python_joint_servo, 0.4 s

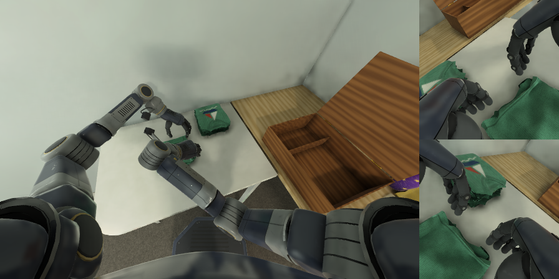R joints -60 36 2 78 -42 -110 96, 420 108 872, 15 14 -98, 64 -77 -1, 63, tips 14 8 124, 21 86 126, 4 86 125, -13 87 122, -27 89 109. L joints 34 69 -78 55 104 -83 -66, 529 153 872, -21 -1 -98, -7 100 1, 63, tips 15 -8 124, 22 -85 125, 3 -86 125, -13 -86 121, -28 -89 109. Torso joints 568. Base. Head 0 54. Camera 107 1 1420, 59 0 -81, 0 -100 0
right.servo_j([-1.047, 0.632, 0.031, 1.355, -0.736, -1.920, 1.678])
right.gripper.move(0.063)
right.move_thumb(0.014, 0.008, 0.124)
right.move_index(0.021, 0.086, 0.126)
right.move_middle(0.004, 0.086, 0.125)
right.move_ring(-0.013, 0.087, 0.122)
right.move_little(-0.027, 0.089, 0.109)
left.servo_j([0.601, 1.207, -1.359, 0.966, 1.818, -1.456, -1.148])
left.gripper.move(0.063)
left.move_thumb(0.015, -0.008, 0.124)
left.move_index(0.022, -0.085, 0.125)
left.move_middle(0.003, -0.086, 0.125)
left.move_ring(-0.013, -0.086, 0.121)
left.move_little(-0.028, -0.089, 0.109)
torso.move(0.568)
base.move(0.000, 0.000, 0.000)
head.move(0.000, 0.943)

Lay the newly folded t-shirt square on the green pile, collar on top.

right.servo_j([-1.008, 0.622, 0.041, 1.315, -0.717, -1.839, 1.663])
right.gripper.move(0.066)
right.move_thumb(0.015, 0.006, 0.124)
right.move_index(0.021, 0.088, 0.126)
left.servo_j([0.579, 1.178, -1.370, 0.970, 1.794, -1.429, -1.146])
left.gripper.move(0.066)
left.move_thumb(0.015, -0.007, 0.124)
left.move_index(0.021, -0.088, 0.125)
left.move_middle(0.004, -0.087, 0.125)
left.move_ring(-0.013, -0.088, 0.121)
left.move_little(-0.027, -0.090, 0.109)
head.move(-0.002, 0.943)
